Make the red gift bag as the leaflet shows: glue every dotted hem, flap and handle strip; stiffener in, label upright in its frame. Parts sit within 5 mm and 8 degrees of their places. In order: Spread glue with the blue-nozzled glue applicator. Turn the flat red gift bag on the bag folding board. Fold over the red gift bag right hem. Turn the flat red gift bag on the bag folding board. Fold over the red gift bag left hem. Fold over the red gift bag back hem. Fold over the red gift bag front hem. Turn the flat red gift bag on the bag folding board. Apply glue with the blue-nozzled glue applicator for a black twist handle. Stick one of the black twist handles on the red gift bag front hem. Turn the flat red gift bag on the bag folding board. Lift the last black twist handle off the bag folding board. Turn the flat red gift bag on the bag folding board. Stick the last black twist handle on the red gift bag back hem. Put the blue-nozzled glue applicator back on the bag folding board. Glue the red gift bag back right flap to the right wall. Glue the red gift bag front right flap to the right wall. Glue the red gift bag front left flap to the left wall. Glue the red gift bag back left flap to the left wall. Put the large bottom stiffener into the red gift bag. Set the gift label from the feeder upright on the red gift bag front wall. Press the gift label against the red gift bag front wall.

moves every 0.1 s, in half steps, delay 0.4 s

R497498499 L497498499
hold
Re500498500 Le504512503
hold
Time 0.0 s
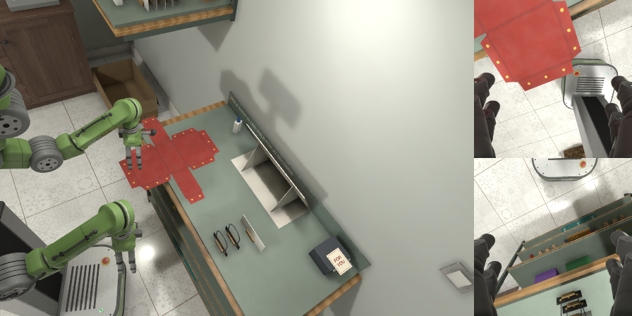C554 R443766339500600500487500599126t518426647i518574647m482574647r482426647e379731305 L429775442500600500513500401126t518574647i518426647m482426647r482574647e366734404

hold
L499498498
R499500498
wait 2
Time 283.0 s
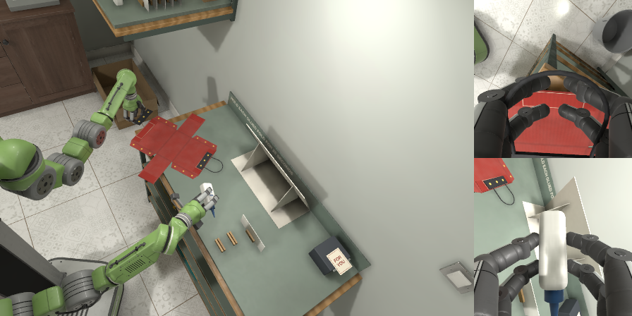C554 R505753384548540578551415513025t519480646i518520646m482521646r482480647e414765305 L413809516506600495542502591014t518519644i518489643m482489641r482515642e386757446

R507580526444476449500
R509576520445474450500 Lm500508497
R510578517445474450500
R508574514445476450500 Li500503499
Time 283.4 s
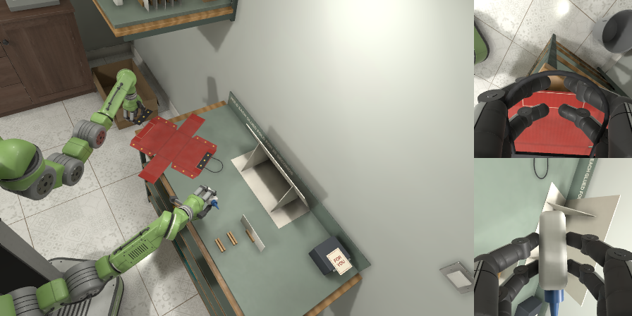C554 R507771393551552568511417555025t519480646i518520646m482521646r482480647e414767312 L413809516506600495542502591014t518519645i518489643m482488642r482514642e386757446

R505572513445476450500 Lm500506498r500490497
R506562510450476455500
R504556507458480462500e497504511 Le504514507
R499546503476488477500 Lt500499499r500491498
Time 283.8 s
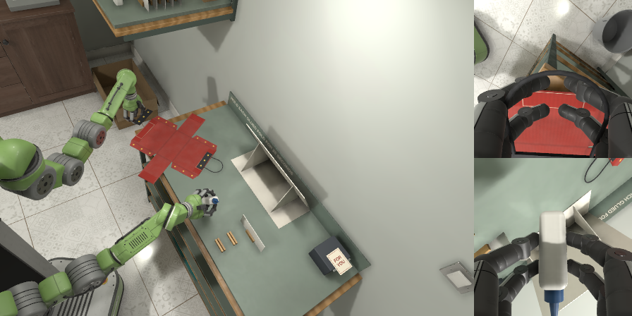C554 R510788398560558556472449582025t519480646i518520646m482521646r482480647e412771317 L413809516506600495542502591015t518519645i518489644m482489641r482515642e386757446

R496538497492496490500
R497532495
R498524497
R498516497 Lt500500501
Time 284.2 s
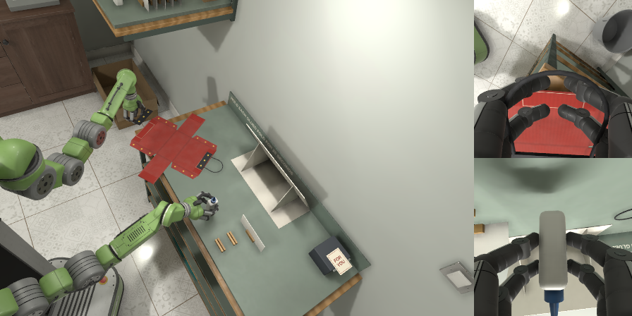C554 R512803400569556546448495585025t519480646i518520646m482521646r482480647e409774321 L413809517506600495542502591014t518519645i518489643m482489641r482514641e386758446

R497510499
R497504499
Rt500512495i501484494m501483494r501516494
Lt500499499m500506499
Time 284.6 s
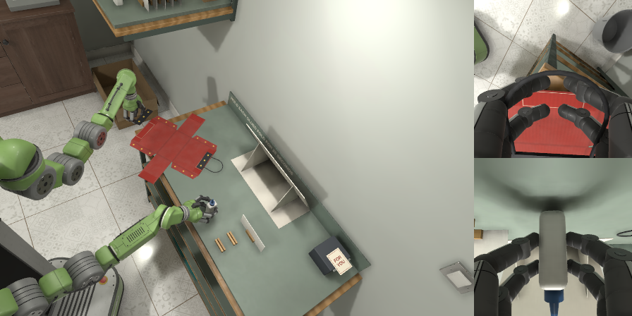C554 R512810400571555545446500584025t519480646i518520646m482521646r482480647e409776321 L413809516506600495542502591014t518519644i518489643m482489641r482514642e386759446

R498498497
hold
Lm500507498
R498498497
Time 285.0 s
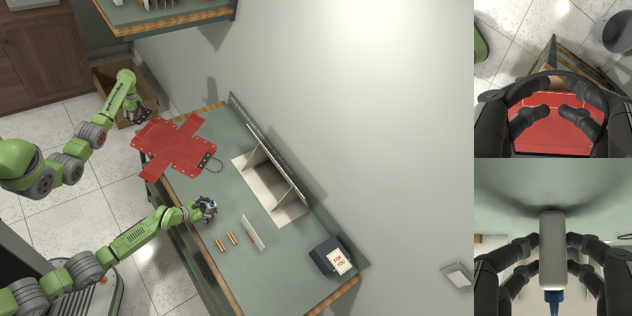C554 R512812401571554545446500584025t519480646i518520646m482521646r482480647e409776321 L413809516506600495542502591014t518519645i518489643m482489641r482514642e386759446

hold
R500498496 Lt500501500
hold
Li500502500
Lt500499500
Rt500506498i500491497m500491497r500508497 L505498481
Rt500499500i500499500m500499500r500501500 L520498454502500499500
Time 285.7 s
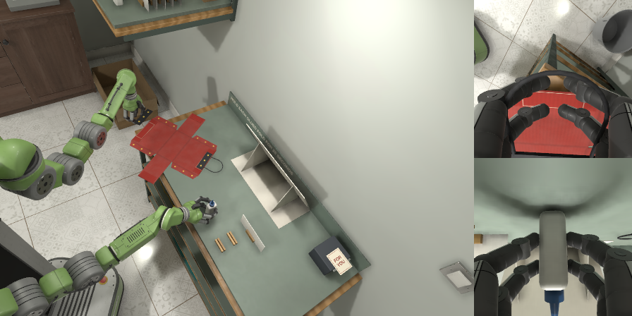C554 R512812400571554545446500584025t519480646i518521646m482521646r482480646e409776321 L413809516506600495542502591014t518519644i518489643m482489642r482514642e386759446

Ri500501500m500501500r500499500 L536498430503500498500i500503499
Rt500499500i500502500m500501500r500499500 L545496411505502497500
R495496496t500498500i500502500m500502500r500498500 L549498402509502495500
R492492493t500497500i500502500m500502500r500497500 L551498398510502492500
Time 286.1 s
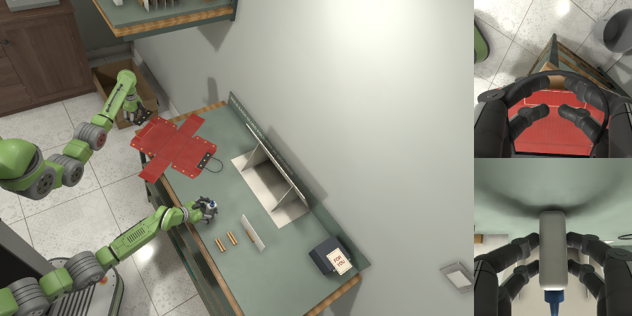C554 R512812400571554545446500584026t519479646i518521646m482521647r482480646e409776321 L414809514506600496542502591015t518519644i518488644m482489642r482514642e386759445

R485488490t500492500i500508500m500508500r500491500 L553500397510502492500r500490497
R479484487t500487500i500513500m500513500r500486500e494504497 L553500397511502491500e501546419
R472476483t500485500i500515500m500515500r500484500 L553500397511502491500
R466468480i500511500 L553498397512502493500r500491498
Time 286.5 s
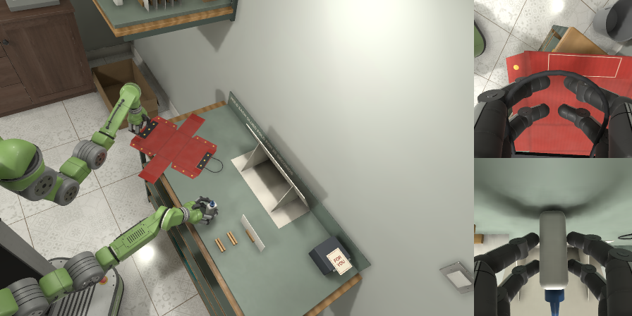C554 R512812400571555545446500584031t519477646i518523646m482524647r482478647e409776321 L424809496509600502543495590014t518519644i518489643m482489642r482514642e388769430

R460462477 L551500398512502493500m500508497
R455454472 L551500398510502492500
R464462476 L548500405508502493500m500507498
R482480487 L543500417507502496500
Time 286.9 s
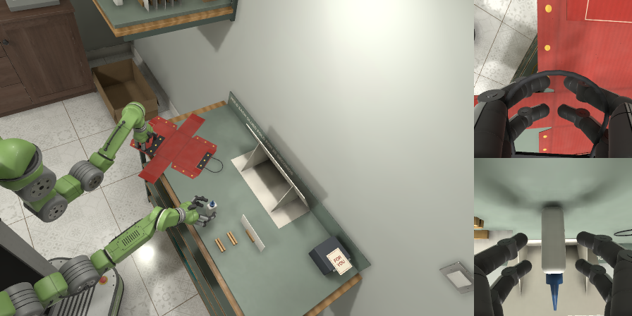C554 R507808397571555545446500584059t519462646i518537647m482537647r482463647e405778318 L435809474514598511543484589014t518519644i518489643m482489642r482514641e387778411

L538500429
L532500441501502497500
L521498459501502497500
L507498480
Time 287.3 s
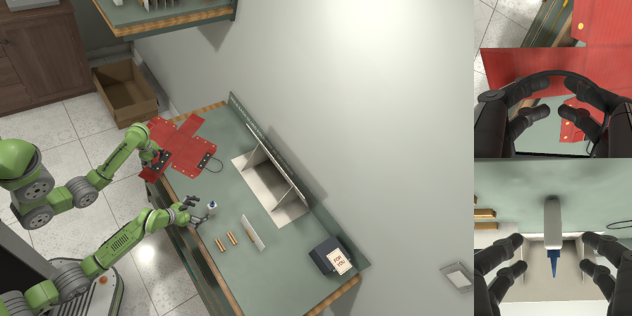C554 R499800392571554545446500584065t519459646i518541647m482541647r482459647e399782314 L446809454519596519544474586014t518519645i518489643m482489641r482514641e385784396

hold
hold
hold
B500502502
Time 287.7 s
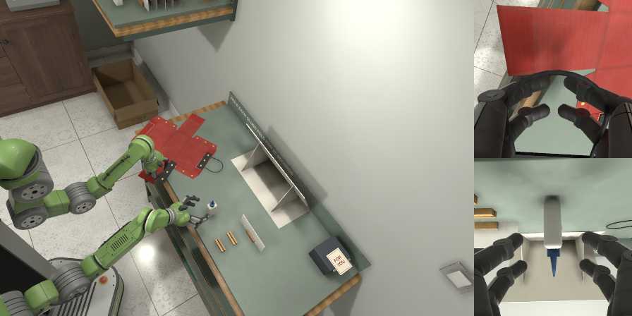C554 R499800392571555545446500584065t519459646i518541647m482541647r482459647e399782314 L452809443520596521544472585014t518519645i518489643m482489641r482514641e384786391

B501508510
B501518520
B501527531
R498500508 B501536540
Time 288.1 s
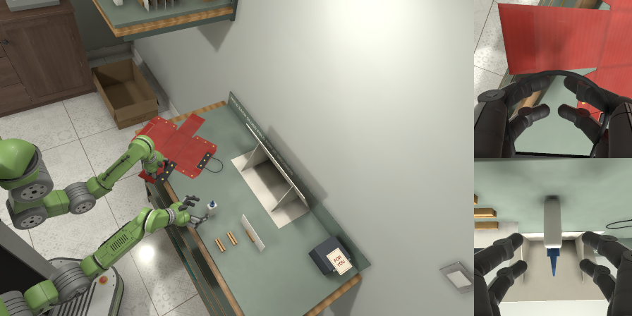C554 R499800392571555545446500584065t519459646i518541647m482541647r482459647e399782314 L452809443520596520544473585014t518519645i518489643m482489641r482514641e384786391

B502543549
B501549556
B501553561
B501557565
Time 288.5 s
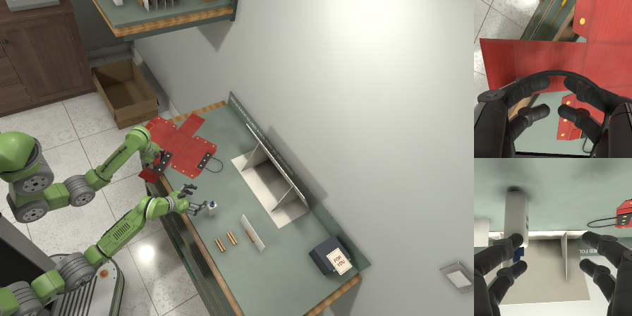C554 R495800411567554550441499580065t519459646i518541647m482541647r482459647e400782323 L445809458519596522538472588014t518519645i518489643m482489641r482514641e381786400

B501558567
B500557567
B500556565
B501553561
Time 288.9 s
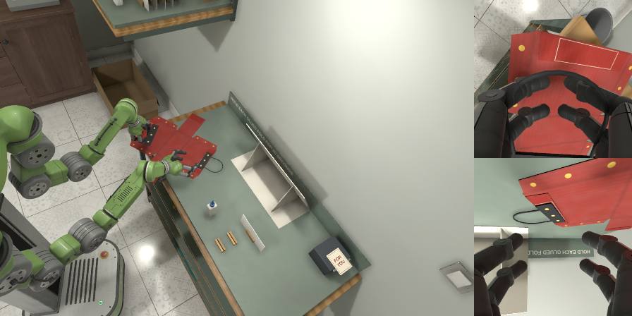C554 R480800458558555561428500569065t519459646i518541647m482541647r482459647e401782353 L422809496515596525522473594014t518519645i518489643m482489641r482514641e371786425

B501548555
B501542549
B501536541
B501527532
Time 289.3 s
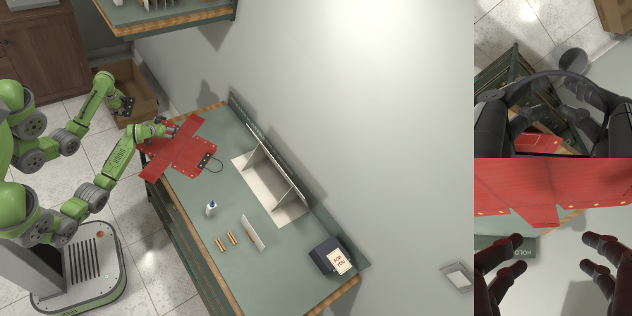C554 R452800508545555571416500554065t519459646i518541647m482541647r482459647e396782389 L388810534510596527503473596014t518519645i518489643m482489641r482514641e351786454

B501518521
B501509510
hold
hold
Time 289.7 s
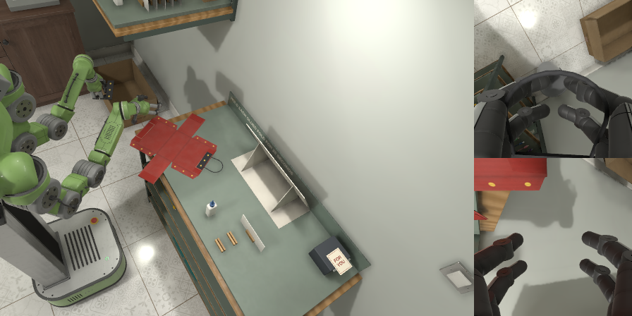C554 R428800539535555576409500541065t519459646i518541647m482541647r482459647e387783415 L360810556506596528490473596014t518519645i518489643m482489641r482514641e334786473

hold
hold
hold
hold
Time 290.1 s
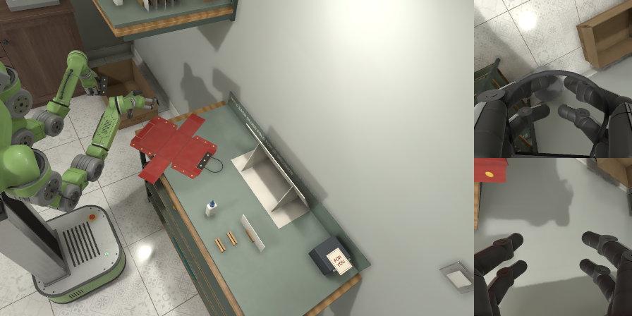C554 R422800544533555577408500539066t519459646i518541647m482541647r482459647e384783422 L355809559505596528487473595014t518519645i518489643m482489641r482514641e329786477

hold
hold
hold
R520498470497506511500
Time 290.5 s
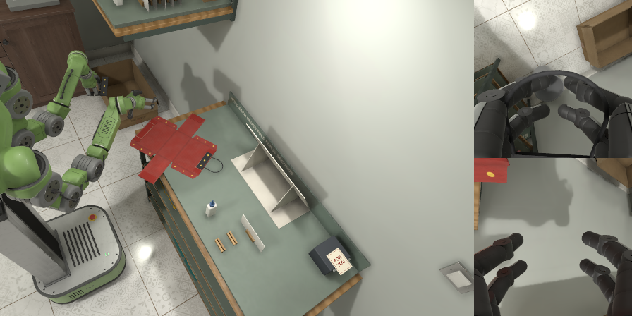C554 R422800544532555577408500539066t519459646i518541647m482541647r482459647e384782422 L355809559505596528487473595014t518519645i518489643m482489641r482514641e329786477

R540498444493514524500
R557494425490526540500
R567492415486536549500
R569490414483542555500
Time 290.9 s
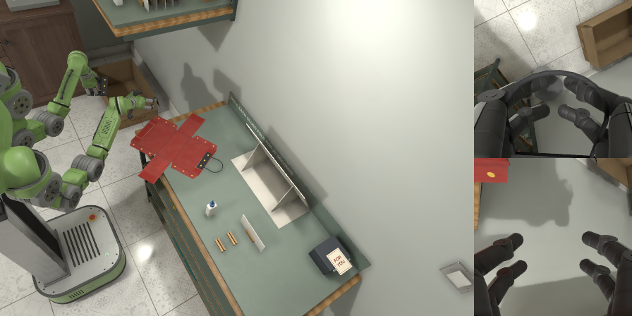C554 R423800544532555577408499539066t519459646i518541647m482541647r482459647e384782422 L355809559505596528488473595014t518519645i518489643m482489641r482514641e329786477

R566492417479548557500
R560490423478554556500
R556490428475558550500
R553492431473560547500
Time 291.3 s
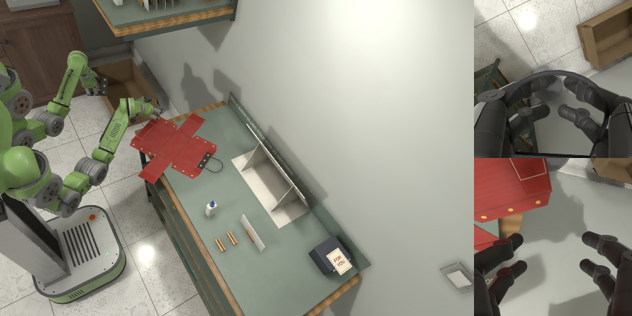C554 R435800527528570566422477558066t519459646i518541647m482541647r482459647e390781418 L355809559505596528488473595014t518519645i518489643m482489641r482514641e329786477

R551492435471562543500
R550496438470564537500
R548498442470564533500
R540504448472558527500e545442528
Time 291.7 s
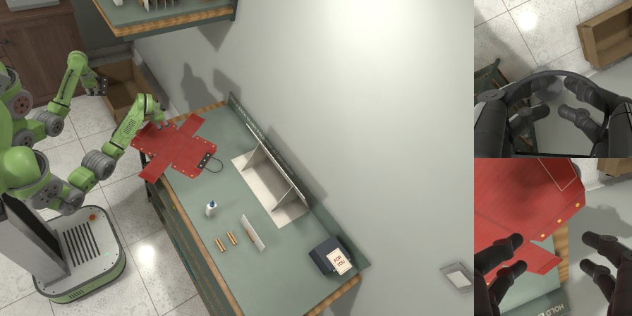C554 R448799511519588544464465586066t519459646i518541647m482541647r482459647e399770419 L355809559505596528487473595014t518519645i518489643m482489641r482514641e329786477

R533506457472552520500e543466531 Le501498502
R525510466476544514500e535478526
R518512474483534510500e528482521
R510508485491518505500e516490512 Le501500502
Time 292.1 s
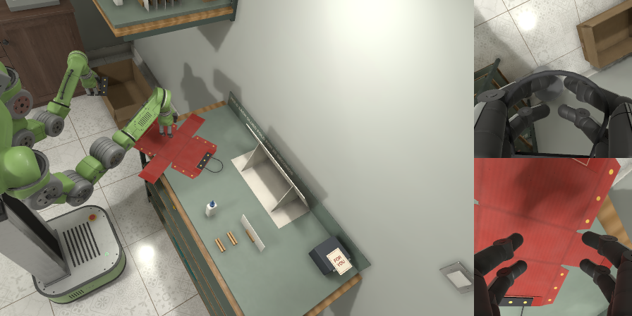C554 R458799498507598517516482597066t519459646i518541647m482541647r482459647e408754424 L355809559505596528488473595014t518519645i518489643m482489641r482514641e329786477

Re506496503
R498498497
R498498497500500500500
hold
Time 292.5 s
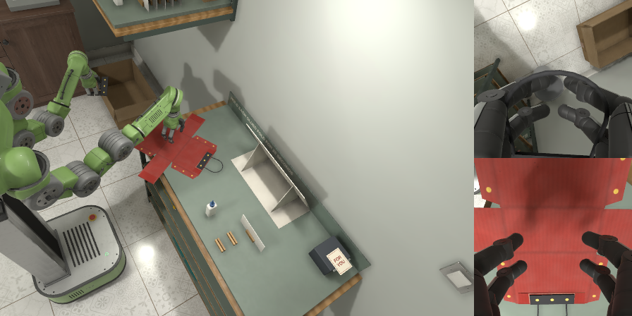C554 R463802491500600501544500590066t519459646i518541647m482541647r482459647e416748429 L355809559505596528488473595014t518519645i518489643m482489641r482514641e329786477

hold
Rt500497500i500503500m500503500r500497500
Rt500491500i500509500m500509500r500491500
Rt500486500i500514500m500514500r500486500
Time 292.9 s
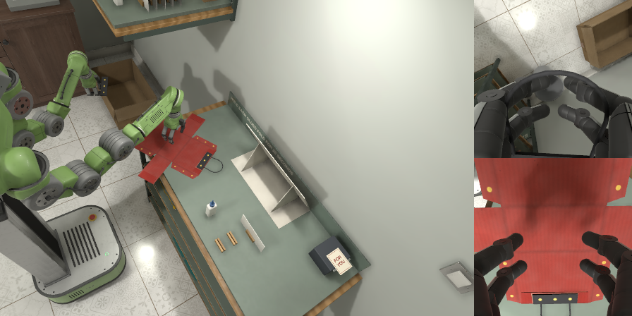C554 R463802491500600500545500589066t519459646i518541647m482541647r482459647e417748429 L355809559505596528487473595014t518519645i518489643m482489641r482514641e329785477

Rt500484500i500517500m500517500r500483500
Rt500485501i500517500m500518500r500483500
Rt500483500i500518499m500518499r500483499
Rt500486499i500517497m500517497r500483497
Rt500484495i500517494m500517494r500482494
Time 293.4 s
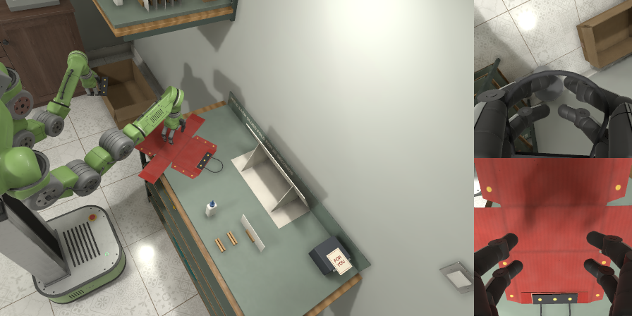C554 R463802491500600500545500589082t519450646i518549647m482549647r482451647e417748429 L355809559505596528487473595014t518519645i518489643m482489641r482514641e329785477

Rt500486493i500517491m500517491r500482491
Rt500483489i500518489m500518489r500482489
Rt500481487i500520488m500519488r500481488
Rt500484488i500516490m500515490r500485490
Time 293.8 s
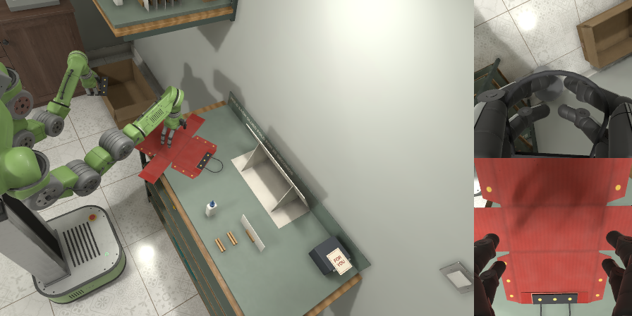C554 R463802491500600500545500589126t519429647i518571646m482571646r482429646e417748429 L355809559505596528487473595014t518519645i518489643m482489641r482514641e329785477

Rt500491492i500509494
Rm500504497
hold
R498520497
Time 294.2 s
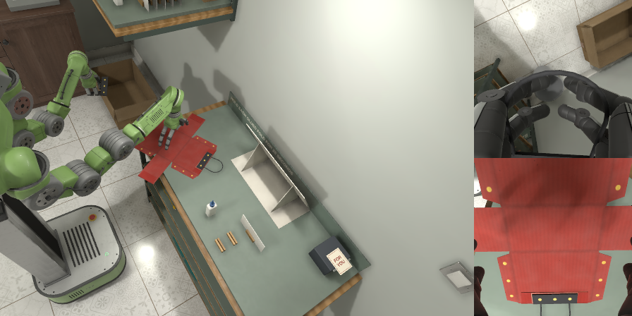C554 R463802491500600500545500589126t519408635i518593635m482593635r482407635e417748429 L355809559505596528487473595014t518519645i518489643m482489641r482514641e329785477

R499556498
R499582498
R502588499500502500500
R501576497
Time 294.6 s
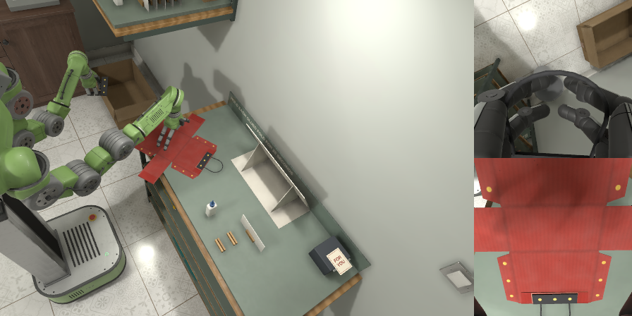C554 R463802491500600500545500589126t519399627i518602629m482602629r482399629e417748429 L355809559505596528487473595014t518519645i518489643m482489641r482514641e329785477

R499552498
R498534497
R499522498
R498516497
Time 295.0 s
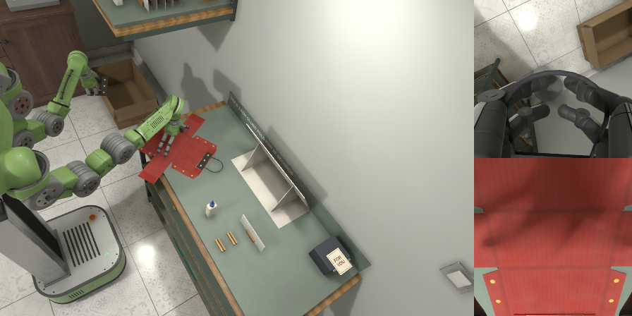C554 R463817491499600500545501589126t519399627i518602629m482602628r482399629e417755430 L355809559505596528487473595014t518519645i518489643m482489641r482514641e329785477

R498516497
R498516497500500500500
hold
R497516495500496500500
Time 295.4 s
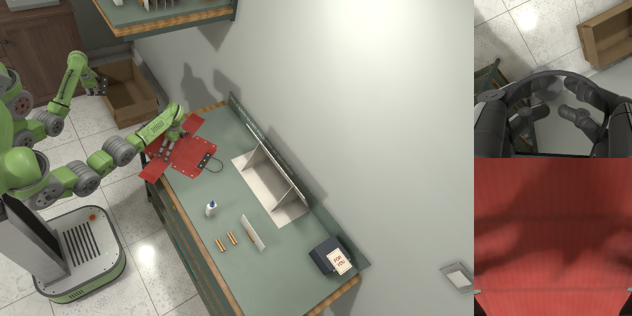C554 R463826492500600500546500589126t519399627i518602628m482603628r482398629e417759430 L355809559505596528487473595014t518519645i518489643m482489641r482514641e329785477

R496516493500486500500
R493514492501474502500
R492514490501466502500m500499501
R492514490500460500500t499501500
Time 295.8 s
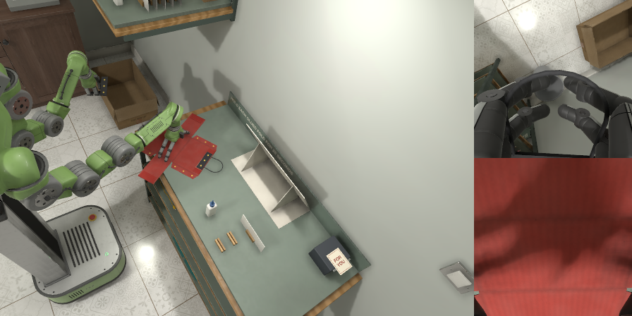C554 R463826492500600500546500589126t519399627i518603628m482603628r482397628e417759430 L354809559505596528487472595014t518519645i518489643m482489641r482514641e329785477

R491514489500454500500 Lm500508497
R491514489501452502500i500499501r500502501
R495514487501452502500t499500500
R497514486501450502500m500498502 Lm500506498
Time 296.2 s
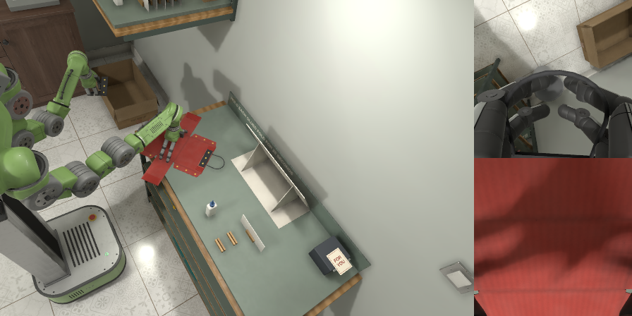C554 R462826491500600500533500595126t519399627i518603628m482603628r482397628e416760429 L355809559505596528487473595014t518519645i518489643m482489641r482514641e329785477

R500514484501450502500t499499500i500498502m500497502
R502514483501452502500i500497502
R503514480501452502500 Lm500506499
R505516476501450502500i500497502m500497502
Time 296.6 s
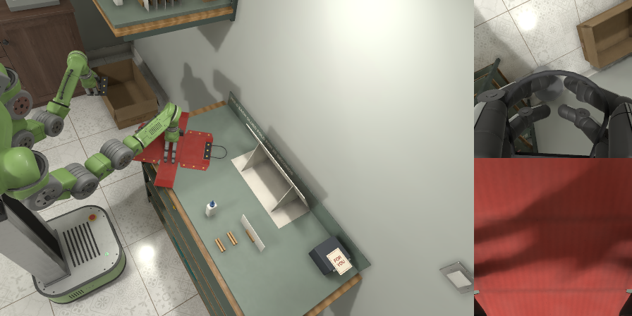C554 R461826490501600500502500600126t518400627i518604627m482604628r482398629e415763428 L354809559505596528487473595014t518519645i518489643m482490640r482514641e329785477

R505516472499450503500
R506516469499452503500t501501500
R507516464498452501500r500501500 Lm500507498
R508516461498450501500
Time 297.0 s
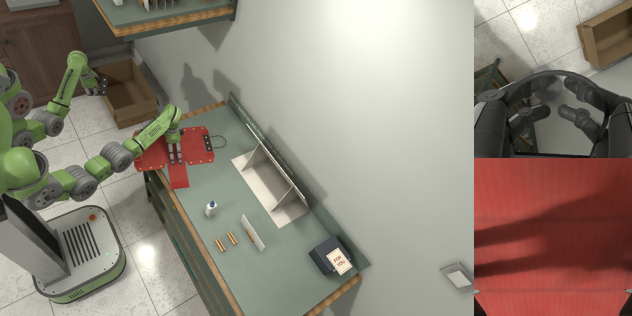C554 R462826488501600501470500595126t518398627i518603628m482602628r482398629e415765426 L355809559505596528487473595014t518519645i518489643m482490640r482514641e329785477

R508516457497450504500m500499501
R510516451497452502500r500499500
R510516449497452502500
R510516449497454502500t500499500i500498502
